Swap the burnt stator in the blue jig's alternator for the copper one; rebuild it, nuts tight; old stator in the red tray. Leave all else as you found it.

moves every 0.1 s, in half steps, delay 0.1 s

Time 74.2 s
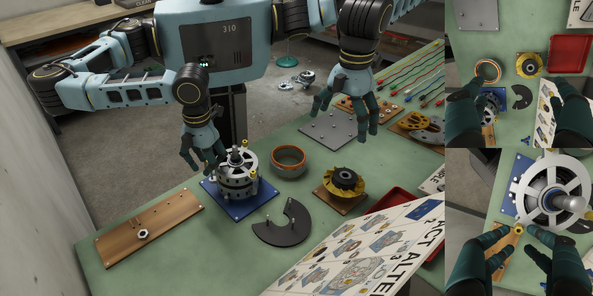C541 R478622375499600500571501430026t518479631i519521631m481518630r481482630e402570388 L558598377500600500559500419110t519563631i519437631m481437631r481563632e606547437

R489498526500660500500m500502501
R495498526500660500500
R502500526500660500500
R507500525500660500500
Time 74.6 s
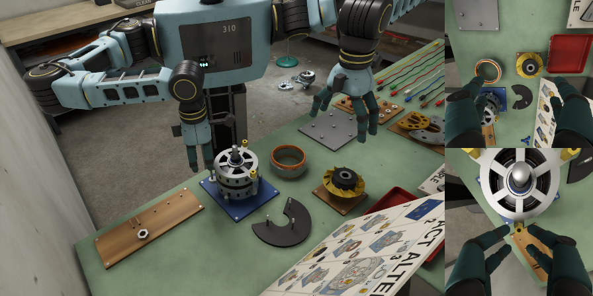C541 R476622378500600500492500400026t518479631i519521631m481521631r481479631e401570388 L558598377500600500559500419110t519563631i519437631m481437631r481563632e606547437

R511500524500660500500e511496494
R516500521500660500500t500508498i500488496m500487496r500513496e515494493
R521498517500660500500t500504500i500496500m500495500r500504500
R523498510500660500500t500503501i500497501m500496501r500503501
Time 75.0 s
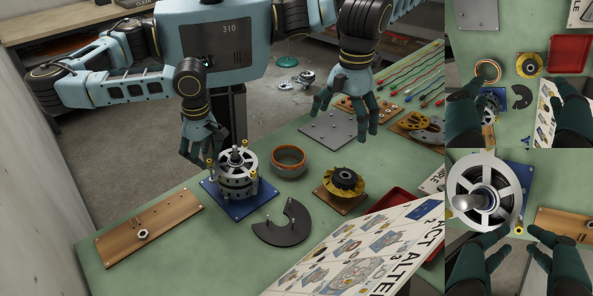C541 R478623382500600500418500442017t518483630i519516629m481516630r481485630e403569387 L558598377500600500559500419110t519563631i519437631m481437631r481563632e606547437

R522498506500652500500t500502502i500499502m500498502r500501502
R515500503499610498500t500504501i500497501m500496501r500503501
R508500504499558498500t500506500i500496500m500495500r500505500
R501500504499516498500t500504499i500496499m500498499r500503499
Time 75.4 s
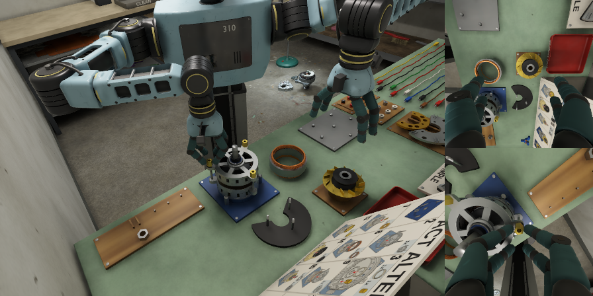C541 R482622382500600500401500513012t518486632i519515631m481512632r481487631e405570386 L558598377500600500559500419110t519563631i519437631m481437631r481563632e606547437

R497498502500490500500t500513493i500480490m500480489r500519490
R488498501500444500500t500523486i500466478m500467477r500532478
R482498499500400500500t500525485i500463475m500468477r500531477
R476496498500364500500t500525485i500462473m500469476r500531477
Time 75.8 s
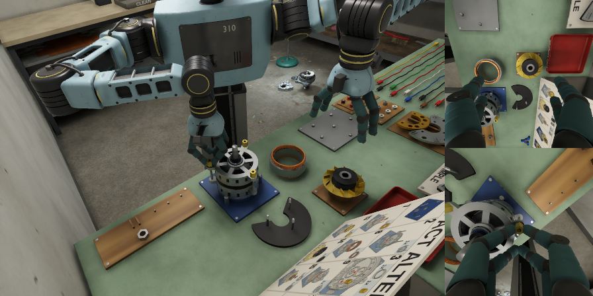C541 R481623382500600500400500502007t518489630i519512630m481504628r481494628e404570387 L558598377500600500559500419110t519563631i519437631m481437631r481563632e606547437

R474496492500348500500t500527482i500459468m500466471r500534472
R477496487500342500500e482494506
R479496483500340500500
R484496479499340498500t501528482i500459467r500535471
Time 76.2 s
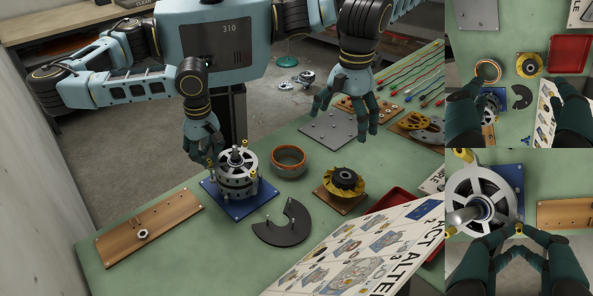C541 R478623381500600501430500429006t518490630i519512630m481504628r481495628e402570388 L558598377500600500559500419110t519563631i519437631m481437631r481563632e606547437

R490496477499340498500t501529481i500458465m500465469r500535469
R496496475499340498500
R502496476499340498500r500535470
R509496478500340500500
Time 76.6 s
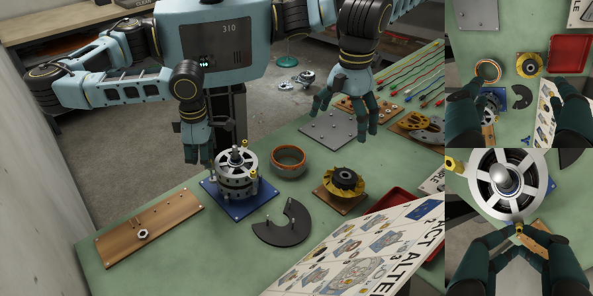C541 R476623377500600500510500401006t519490630i519512630m481504628r481495628e401570388 L558598377500600500559500419110t519563631i519437631m481437631r481563632e606547437

R514496479500340500500
R518496484500340500500e523494490
R521496489500348500500t499522487i500466476m500472478r500529479e523492490
R515496493499392498500t500508496i500487494m500489494r500511494e516486495
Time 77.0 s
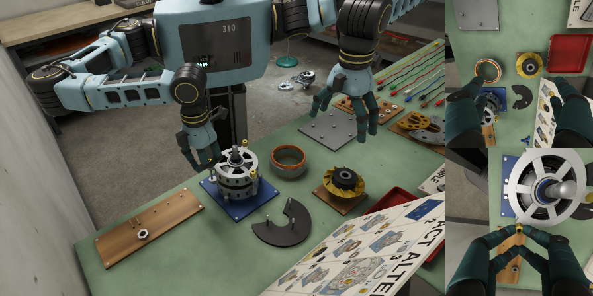C541 R478623374499600500583501444006t519490630i519512630m481504628r481495628e404570387 L558598377500600500559500419110t519563631i519437631m481437631r481563632e606547437

R509496498499442498500t500499500i500501500m500501500r500499500e508494497
R501496502500484500500t500497500i500503500m500503500r500497500e502498499
R497498502500510500500t500496500i500505500m500504500r500496500
R490500507500556500500t500492500i500508500m500511501r500490501
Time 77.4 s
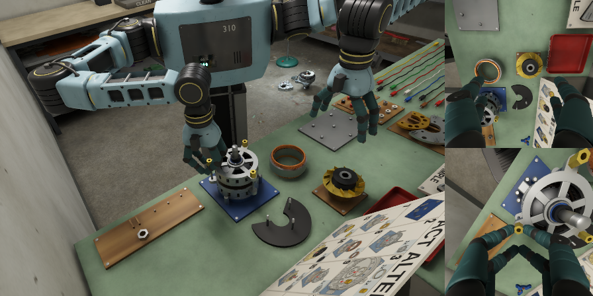C541 R480622373500600500597500475012t519486630i519514631m481507628r481492628e405569387 L558598377500600500559500419110t519563631i519437631m481437631r481563632e606547437

R485500509500600500500m500512502r500490502
R481500515500636500500t500496500i500504500m500510502r500491502
R482498519500652500500t500499501r500494502e482498506
R485498524500658500500m500503501e483492508
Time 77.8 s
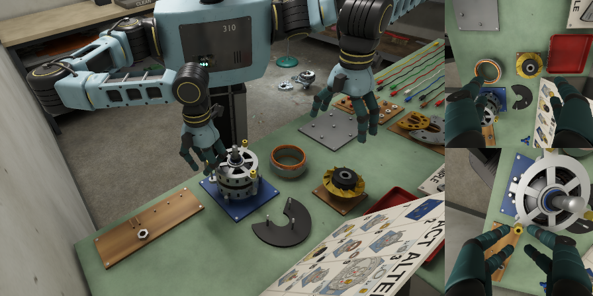C541 R478622374499600500571500430026t519479630i519521631m481518630r481482630e402569388 L558598377500600500559500419110t519563631i519437631m481437631r481563632e606547437

R491498527500660500500m500502501
R495500526500660500500
R501500527500660500500
R507500525500660500500
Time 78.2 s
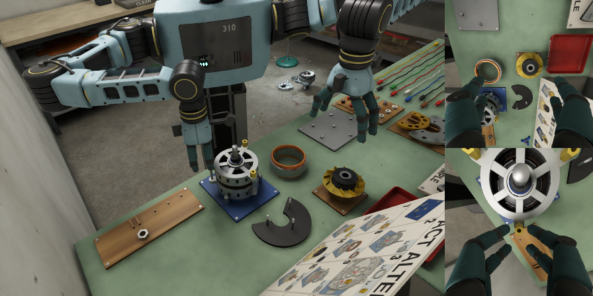C541 R476622378500600500492500400026t519479631i519521631m481521631r481480631e401569388 L558598377500600500559500419110t519563631i519437631m481437631r481563632e606547437

R511500524500660500500t500501500m500499500r500501500
R516500521500660500500t500507498i500491498m500490497r500511497
R519500515500662500500t500505500i500496501m500495500r500505500e520496493
R521498511499662498500t500504500i500497501m500496500r500504500e521496491
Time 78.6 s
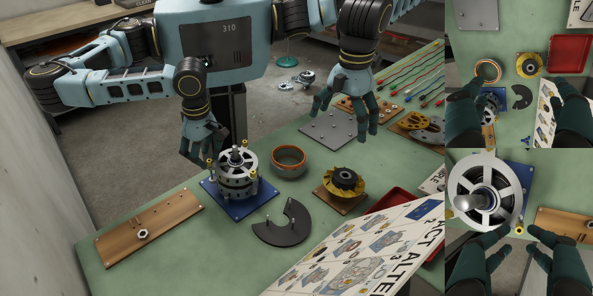C541 R478622382500600500418500442019t519483630i519517630m481516630r481484630e403569387 L558598377500600500559500419110t519563631i519437631m481437631r481563632e606547437

R522498506499652498500t500503501i500498501m500498501r500502501e520492493
R515498503500608500500t500504500i500496500m500496500r500504500
R507500502500556500500t500505500i500495500m500496500r500504500
R501498502500516500500t500501500i500495500m500496500
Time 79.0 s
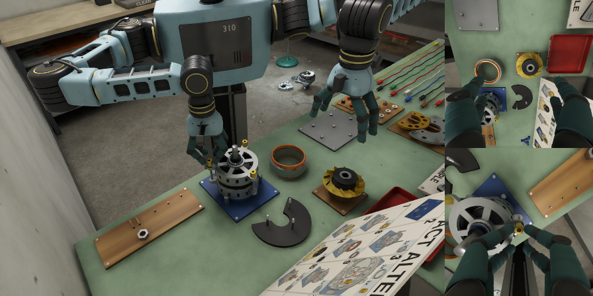C541 R482622382500600500401500513012t519487631i519515631m481513631r481488631e405568386 L558598377500600500559500419110t519563631i519437631m481437631r481563632e606547437

R497498502500490500500t500510495i500485493m500487494r500513494
R490498503500446500500t500523486i500466478m500469479r500531479
R483500501500400500500t500531479i500457464m500462467r500539467
R478498497500364500500t500529482i500459468m500466472r500534472
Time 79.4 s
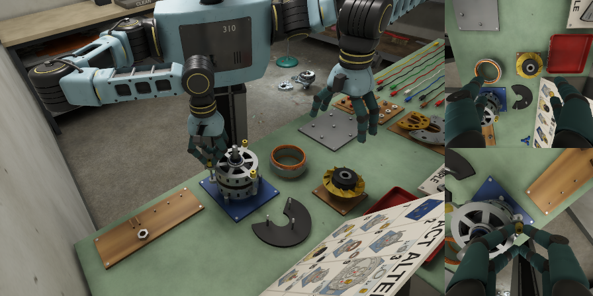C541 R481622382500600500400500503007t519489630i519512631m481505628r481495628e405568387 L558598377500600500559500419110t519563631i519437631m481437631r481563632e606547437

R475496494499348498500t499530480i500457463m500465469r500536468
R477496487499342498500t499530479i500456461m500464467r500536466
R479498483500340500500r500536467
R484496479500340500500e491498504
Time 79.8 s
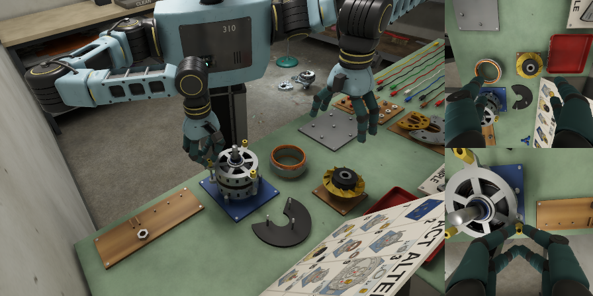C541 R478622381500600500430500429006t518490630i519512630m481505628r481496628e401569388 L558598377500600500559500419110t519563631i519437631m481437631r481563632e606547437

R490496477500340500500t501531479m500463466r500537466e494498502
R495496476500340500500e500496500
R502498476499340498500e508500497
R507496477499340498500e509500496
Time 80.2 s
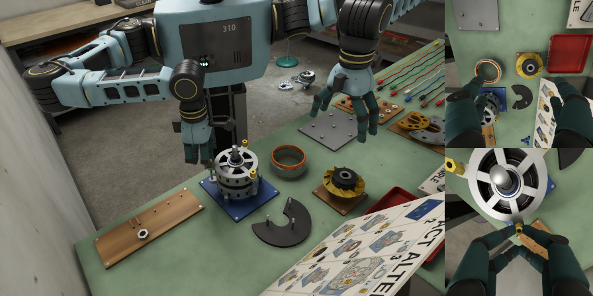C541 R476622377500600500510500400006t519490630i519512630m481505628r481496628e401569388 L558598377500600500559500419110t519563631i519437631m481437631r481563632e606547437

R513496480500340500500e515500493
R518496484500338500500e518502491
R520496487500348500500e521512491
R515496493500388500500e517520492 Le499500498
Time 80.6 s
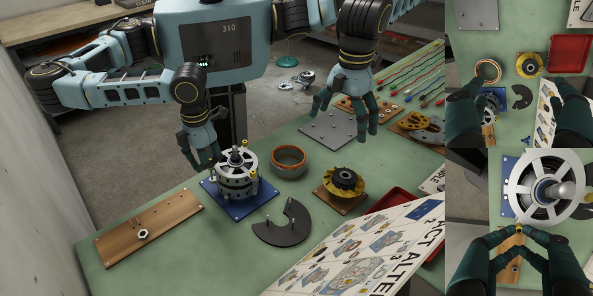C541 R478622374499600500583501444006t519490630i519511630m481505628r481496628e404569387 L558598377500600500559500419110t519563631i519437631m481437631r481563632e606547437

hold
hold
hold
hold
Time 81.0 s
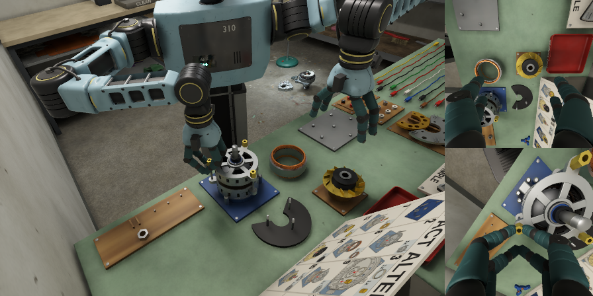C541 R480622373499600500598500479006t519490630i519512630m481505628r481496628e405571387 L558598377500600500559500419110t519563631i519437631m481437631r481563632e606547437

hold
R500496503500502500500t500524486i500463473m500470477r500530477
R498496501500506500500t500509496i500486493m500489494r500512494
R498498501500510500500t500499500i500501500m500501500r500499500
R497498502500520500500t500497500i500503500m500503500r500497500
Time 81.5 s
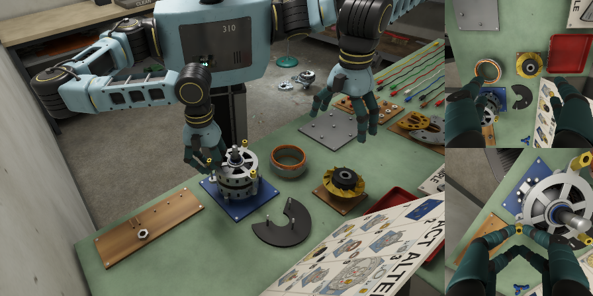C541 R480622373500600500597500477008t519489630i519512631m481506628r481495628e405571387 L558598377500600500559500419110t519563631i519437631m481437631r481563632e606547437

R492498506500558500500t500496500i500505500m500504500r500495500
R486498511500602500500t500492500i500508500m500510501r500490501
R481500515500636500500t500492500i500506500m500511502r500489502
R482500519500650500500t500496501m500509502r500491502
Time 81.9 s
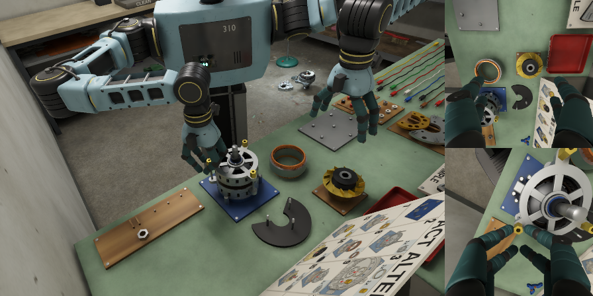C541 R479622374499600500584500445021t519481630i519519631m481513629r481487629e403572387 L558598377500600500559500419110t519563631i519437631m481437631r481563632e606547437

R484500522500658500500m500506502r500494502
R489500526500660500500
R495500526499660498500
R501498527499660498500e498500501
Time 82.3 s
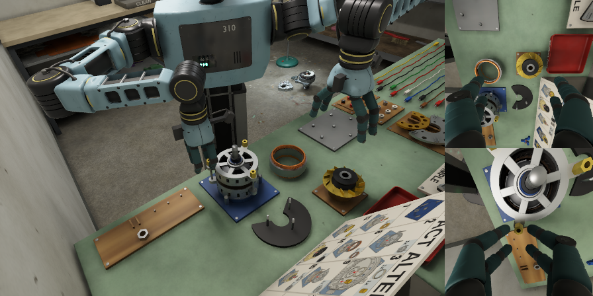C541 R477622377499600500514500401025t519479631i519521631m481520631r481480631e401573388 L558598377500600500559500419110t519563631i519437631m481437631r481563632e606547437

R507498525500660500500m500501500r500499500e503494498
R511498524500660500500m500499500r500501500
R516500521500660500500t500507498i500491498m500490497r500511497
R521500517500660500500t500505500i500496500m500495500r500505500
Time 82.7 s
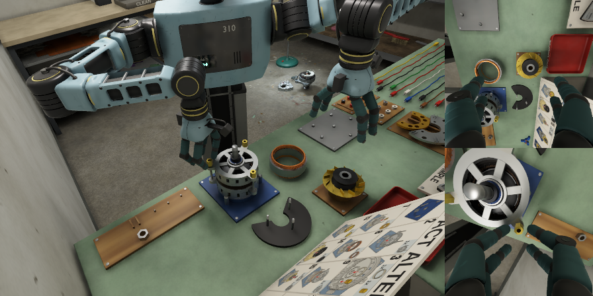C541 R478622381500600500433500426025t519479631i519521631m481520631r481480631e402572388 L558598377500600500559500419110t519563631i519437631m481437631r481563632e605547437

R523500510500662500500i500497501m500496501r500504501
R523498507499652498500t500503501i500498501m500498501r500502501
R515498503499608498500t500504500i500497500m500496500r500504500
R508498504499556498500t500505500i500495500m500495500r500504500
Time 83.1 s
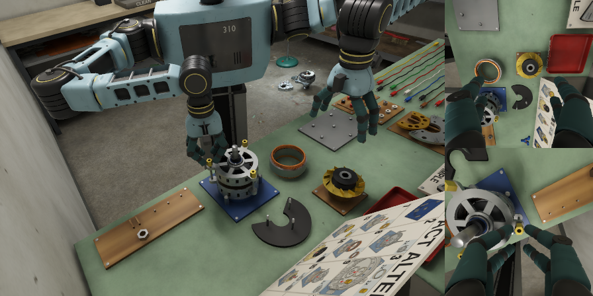C541 R481622382500600500400500502014t519485631i519516631m481514631r481487631e405572386 L558598377500600500559500419110t519563631i519437631m481437631r481563632e605547437

R500500503500518500500t500506497i500490496m500490496r500510496
R497500502500490500500t500520489i500469482m500471482r500530482
R488500501500446500500t500530479i500456464m500460465r500541464
R483498501500400500500i500457464
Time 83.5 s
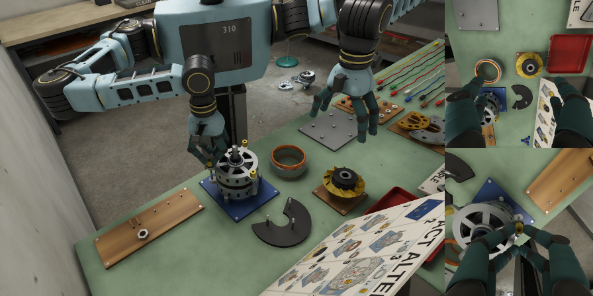C541 R482622382500600500401500514007t519489630i519512630m481505628r481495628e405573386 L558598377500600500559500419110t519563631i519437631m481437631r481563632e605547437

R478498497500364500500t500530479i500456462m500462466r500538465
R474496492500348500500t500531478i500454459m500461463r500539462
R477496487500342500500t500532477i500454457m500461461r500539460
R481496482500340500500m500461462r500539461e485496507
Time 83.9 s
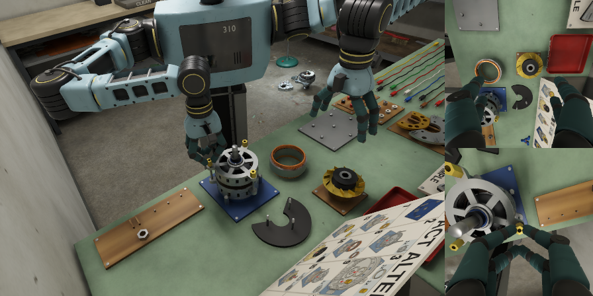C541 R479622382500600500416500446006t519490629i519512630m481505628r481496628e402573388 L558598377500600500559500419110t519563631i519437631m481437631r481563632e605547437

R486498478500340500500e488490504
R490498477500340500500
R496496475499340498500
R503496475500340500500
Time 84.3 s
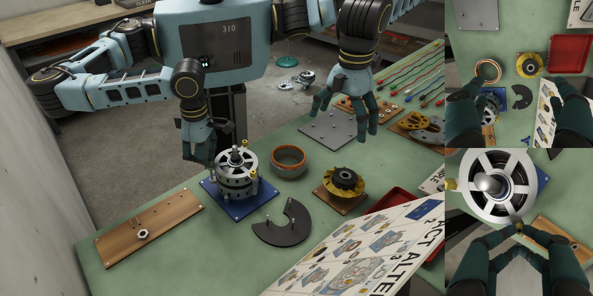C541 R476622379499600500488500401006t519490629i519512630m481505628r481496628e401572388 L558598377500600500559500419110t519563631i519437631m481437631r481563632e605547437

R509496476500340500500t499531478i500455458
R514496479500340500500
R519496483500340500500
R520496487500348500500t500525485i500462472m500468474r500533473e518482491
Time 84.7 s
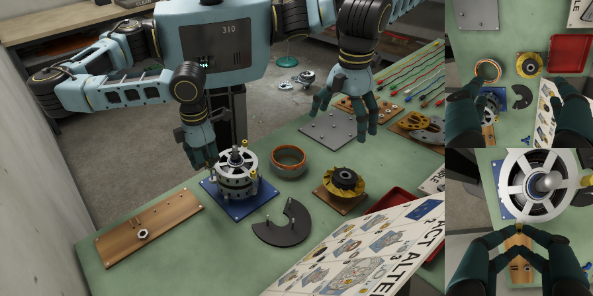C541 R478622375499600500569501427006t518490629i519512630m481505628r481496628e403572387 L558598377500600500559500419110t519563631i519437631m481437631r481563632e605547437

R517496492500392500500t500509496i500485493m500487493r500513493e512478493
R509496496499442498500t500499500i500501500m500501500r500499500e508480497
R503498500500484500500t500497500i500503500m500503500r500497500
R498498501500510500500t500496500i500505500m500504500r500496500
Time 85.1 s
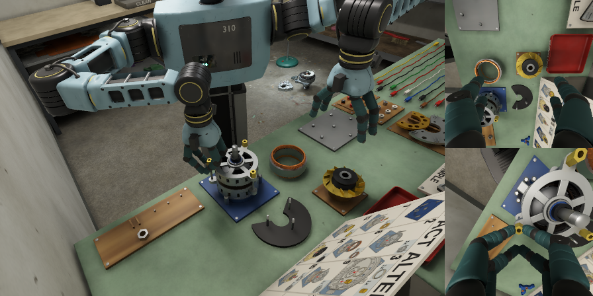C541 R480622373499600500597500475010t518487630i519513630m481507628r481494629e405569387 L558598377500600500559500419110t519563631i519437631m481437631r481563632e606547437

R491498504500552500500t500493500i500508500m500510501r500489501
R486500508500594500500t500492501i500506501m500511502r500489502
R483500513499626498500t500496501m500509502r500490502
R482500519499640498500m500506502
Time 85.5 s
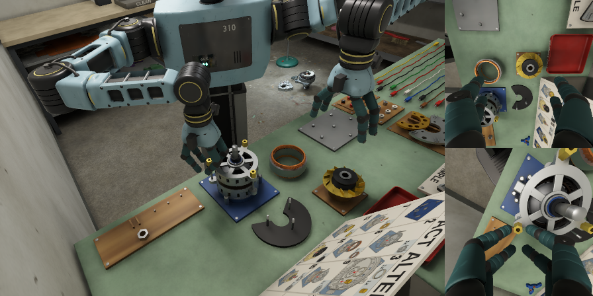C541 R479622374499600500585501447024t518479630i519520631m481516630r481484630e403569387 L558598377500600500559500419110t519563631i519437631m481437631r481563632e606547437

R484498522500646500500
R488498524502646499500m500501500r500499500
R494498525502648499500t500506498i500489497m500490497r500511497e491498502
R498500524500648500500t500504500i500495500m500496500r500504500e498496501
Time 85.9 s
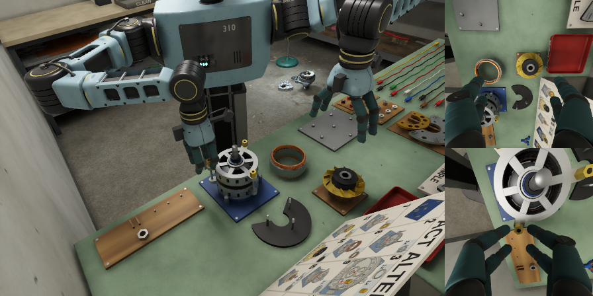C541 R477622377500600500522500403025t518480631i519520631m481519631r481480631e401570388 L558598377500600500559500419110t519563631i519437631m481437631r481563632e606547437

R504500525500648500500t500503501i500496501m500497501r500503501e502496499
R507500522500640500500t500502501i500498501m500499501r500501501e506496498
R505498516500600500500t500504501i500496501m500497501r500503501
R502498509500552500500t500505500i500499500m500496500r500504500
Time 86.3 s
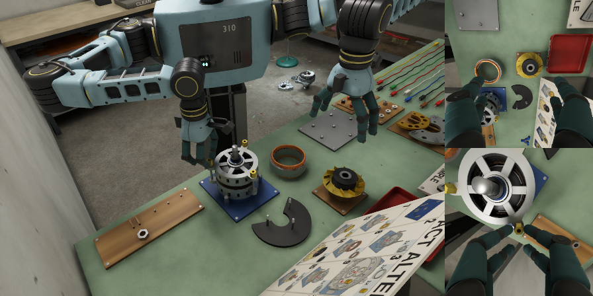C541 R477622380500600500447500415014t518484631i519515631m481514631r481486631e401569388 L558598377500600500559500419110t519563631i519437631m481437631r481563632e606547437

R499500506500514500500t500505500m500496500r500504500
R498500501500490500500t500514493i500476488m500479489r500521489
R494500495500448500500t500526483i500459470m500463473r500537473
R490498487500406500500t500528481i500456465m500464470r500535470
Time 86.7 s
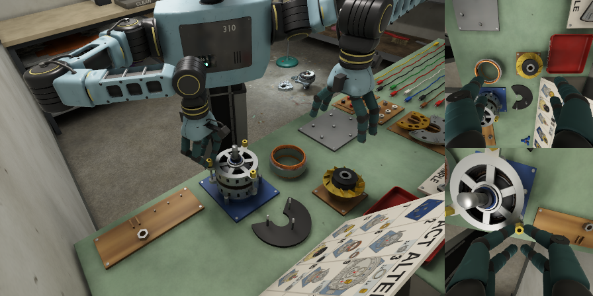C541 R477622381500600500439500421007t518489630i519513631m481506628r481495628e401569388 L558598377500600500559500419110t519563631i519437631m481437631r481563632e606547437

R491498482500374500500t500525484i500460469m500469475r500531475
R494496479500360500500t500527482i500457465m500466471r500534471
R499496478499356498500t501529480i500456462m500464468r500535468
R503496478499352498500m500464467
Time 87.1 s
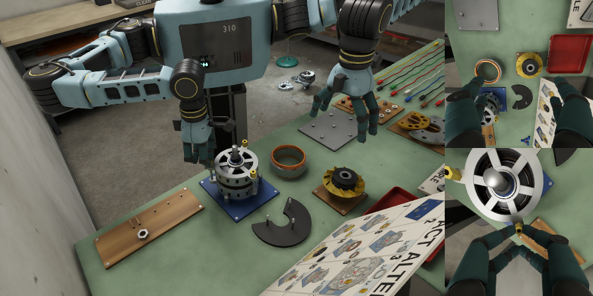C541 R476622378499600500500500400006t518489630i519511630m481505628r481496628e401570388 L558598377500600500559500419110t519563631i519437631m481437631r481563632e606547437

R508496481499352498500t500530480i500456461r500536467e511496494
R514496482500352500500t499530479i500456460m500463466r500536466e517494492
R516496485500352500500i500455460
R516496488500360500500t500530479e518486494
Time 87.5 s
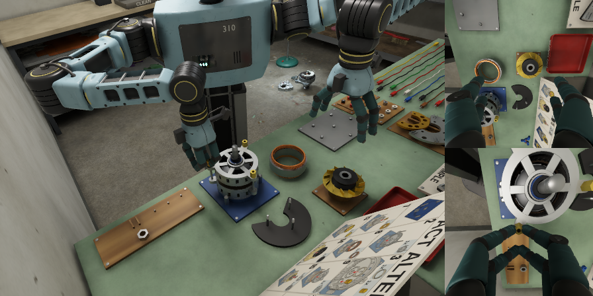C541 R478622374500600500572500431006t518489630i519511630m481505628r481496628e403569387 L558598377500600500559500419110t519563631i519437631m481437631r481563632e606546437

R511496491500398500500e514486495
Re508488497
hold
Rt500531479i500455459m500463465r500537465
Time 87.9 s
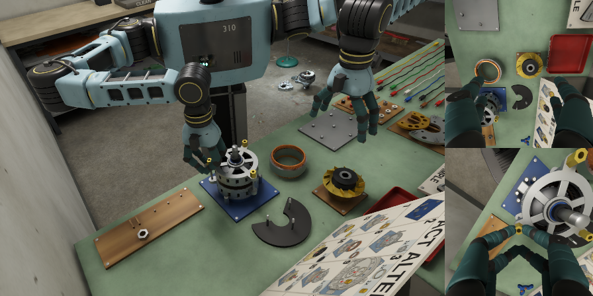C541 R480622373500600500597500477006t518489629i519511630m481505628r481496628e405568387 L558598377500600500559500419110t519563631i519437631m481437631r481563632e606546437

hold
hold
R498500501500500500500
hold
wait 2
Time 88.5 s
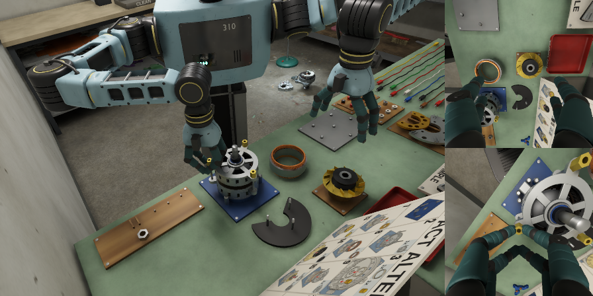C541 R480622373500600500598500479006t518489629i519511630m481505628r481496628e405568387 L558598377500600500559500419110t519563631i519437631m481437631r481563632e606546437

R498500501500500500500
hold
Rm500464465r500536465
Rm500465465r500535465
Rt500529480i500456461m500466467r500533467
R498498501500504500500t500515492i500475485m500483487r500517487
R498498501500508500500t500499500i500501500m500504500r500496500
R498496501500510500500t500498500i500502500m500507501r500494501
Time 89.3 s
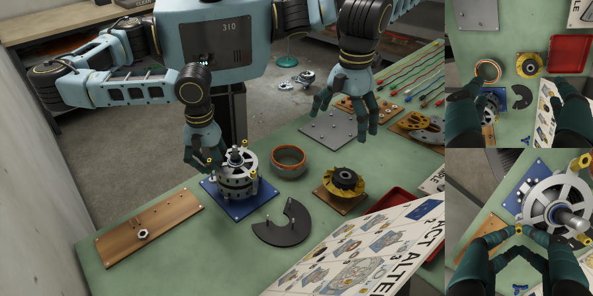C541 R480622373500600500598500478008t518488630i519512631m481506627r481494627e405568387 L558598377500600500559500419110t519563631i519437631m481437631r481563632e606546437

R498498501500512500500t500497500i500504500m500508501r500492501
R494498505500540500500t500493500i500508500m500512502r500488502
R487498510500584500500t500492500m500511502r500489502
R481498515500624500500t500495501m500508502r500491502
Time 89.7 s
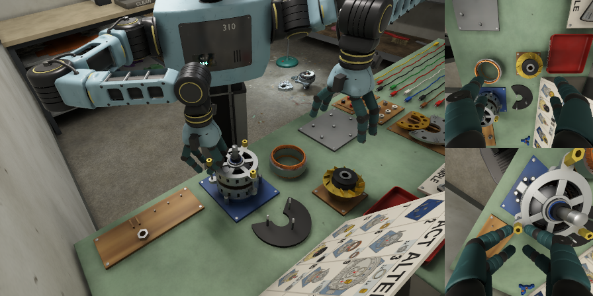C541 R479622373500600500592500460022t518481630i519519631m481517629r481483629e404568387 L558598377500600500559500419110t519563631i519437631m481437631r481563632e606546437

R482500519500646500500m500505502r500495502
R484500522500656500500
R488500524500660500500e486498505
R492500526500660500500e491494504
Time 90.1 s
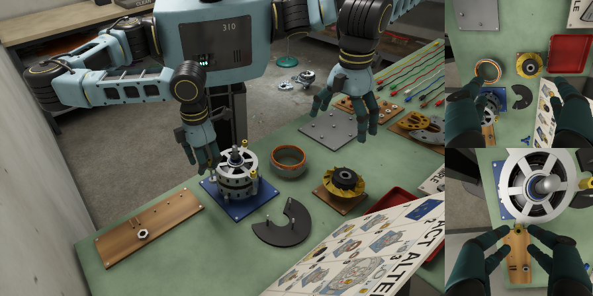C541 R477622376500600500533500406026t518479631i519521631m481522631r481478631e402568388 L558598377500600500559500419110t519563631i519437631m481437631r481563632e606546437

R498500527500660500500
R505498526500660500500
R509498525500662500500m500499500
R514498522500662500500t500504499i500493499m500493499r500506499
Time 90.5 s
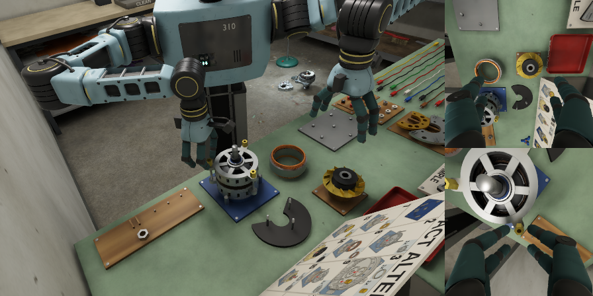C541 R477622380500600500449500414026t518479631i519521631m481522631r481478631e401567388 L558598377500600500559500419110t519563631i519437631m481437631r481563632e606546437

R518500517500660500500t500517493i500474489m500474489r500526489
R521500511500660500500t500504500i500496500m500496500r500504500e521494491
R524500509499660498500t500500502i500505502m500500502r500500502
R520498507499628498500t500494503i500505502m500504505r500496505
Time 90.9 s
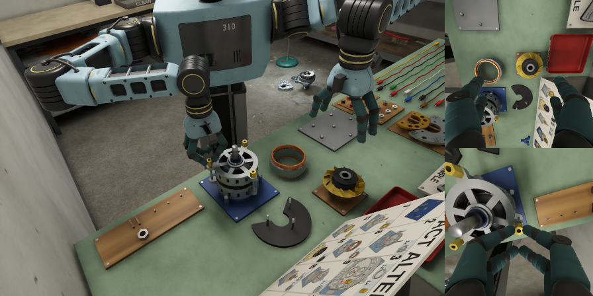C541 R480622382500600500401500485014t518485630i519515630m481511629r481488629e404567387 L558598377500600500559500419110t519563631i519437631m481437631r481563632e606546437

hold
R502498503500530500500m500497501r500503501
R497500502500502500500t501512496i500484494m500485493r500515493
R491500502500464500500t501528486i500463478m500466476r500534476
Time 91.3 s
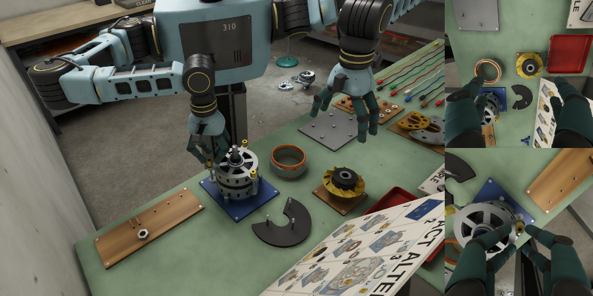C541 R482622382500600500401500517015t518484630i519515630m481508630r481492630e406567386 L558598377500600500559500419110t519563631i519437631m481437631r481563632e606546437

R484498502500416500500t500504501i500502501m500502501r500499501
R480498497500376500500t500506498i500487495m500489495r500511495
R477498493500352500500t500520488i500466478m500469478r500530478
R477498490500344500500t500532476i500453457m500457456r500543457
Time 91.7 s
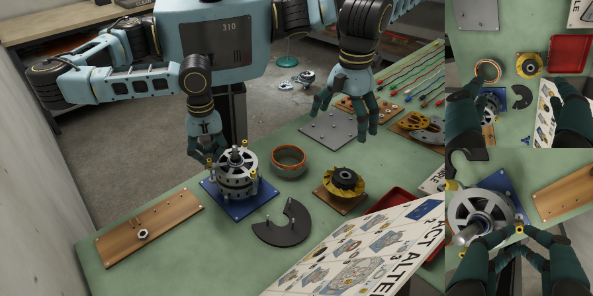C541 R479622382500600500407500463007t519489629i519513630m481505629r481495629e403567387 L558598377500600500559500419110t519563631i519437631m481437631r481563632e606546437

R481498485500340500500t500530478i500454458m500458458r500541459
R485496481500340500500t500531478i500454457m500458456r500542457e491498504
R490496477500340500500i500454456m500458455r500542456e494498502
R495496476500340500500i500454455e498494501
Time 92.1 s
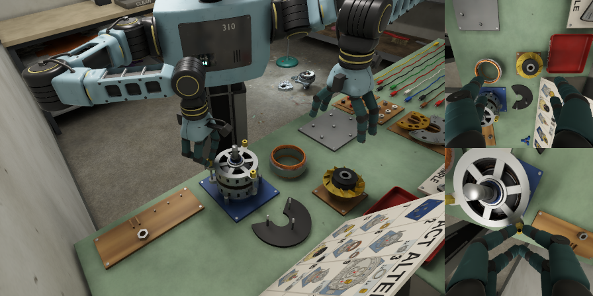C541 R477622379499600501469500405006t519490629i519512630m481504629r481495629e401568388 L558598377500600500559500419110t519563631i519437631m481437631r481563632e606546437

R501496474499340498500
R507494477499340498500
R513494477499340498500
R517496482500338500500
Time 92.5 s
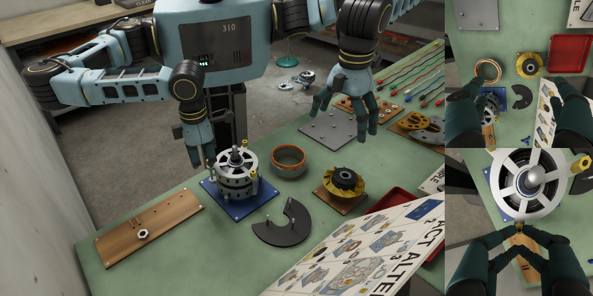C541 R477621375500600500553500415006t519490628i519512630m481504629r481495629e402567388 L558598377500600500559500419110t519563631i519437631m481437631r481563632e606546437

R519498485500340500500
R517498492500370500500e520516493 Le500500497
R510498497500418500500e514516495
hold
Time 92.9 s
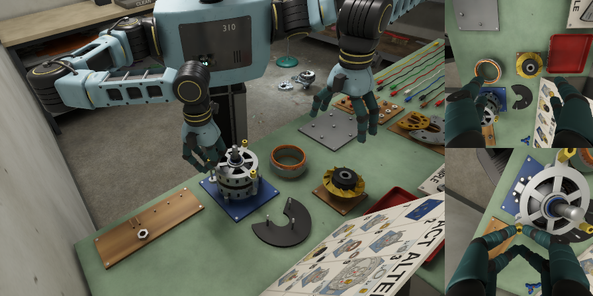C541 R480621373500600500596500473006t519490628i519512630m481504629r481495629e405569387 L558598377500600500559500419110t519563631i519437631m481437631r481563632e606546437

hold
hold
hold
R498498501
R498484501
